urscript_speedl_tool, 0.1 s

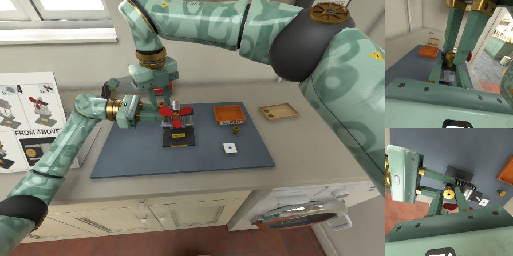R -94 263 357, 1 100 0, 81 -1 59, 31. L -98 300 358, 99 14 7, 7 -1 -100, 32. Base. Head -5 46. Camera 1354, 0 72 70, 100 0 0

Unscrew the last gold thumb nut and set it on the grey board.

speedl(in_tool([-0.002, 0.000, 0.003, -0.01, 0.03, 2.25]), a=5) # right
rq_move(184) # right
speedl(in_tool([0.000, 0.000, 0.000, 0.00, 0.00, 0.00]), a=5) # left
rq_move(255) # left
set_base([0.000, 0.000, 0.00])
set_head([0.00, 0.00])
